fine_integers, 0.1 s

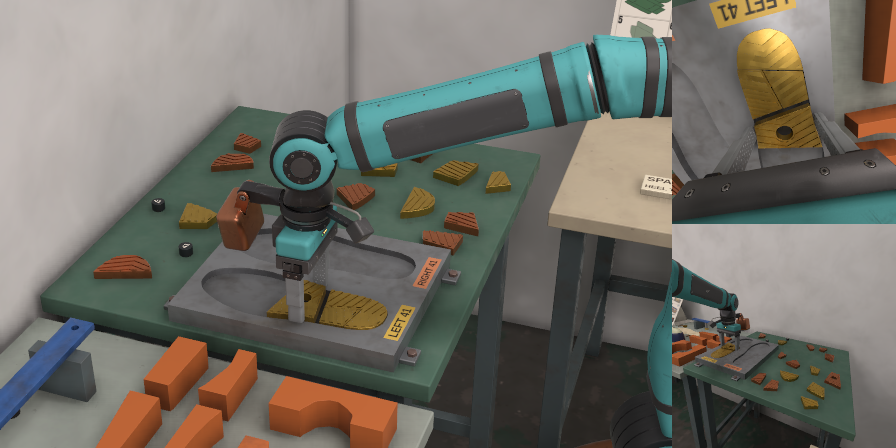R 537 202 44, 0 0 -100, -13 99 0, 81. Camera -86 1304 930, 40 -76 -52, -89 -46 -1
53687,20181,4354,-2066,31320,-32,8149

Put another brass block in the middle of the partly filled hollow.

53132,20132,4236,-2064,31311,-19,7149
